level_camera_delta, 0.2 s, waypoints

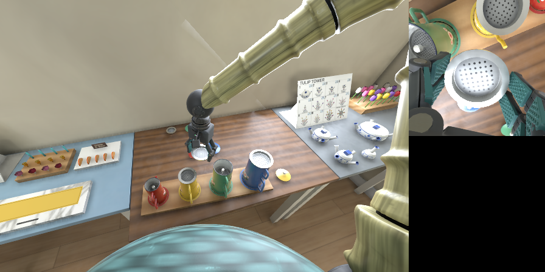R -13 494 401, -1 100 1, -88 -1 47, 81. Base. Camera 1489, 0 71 70, 100 0 0

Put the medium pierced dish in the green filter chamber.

R544500471499500499490 B500500500
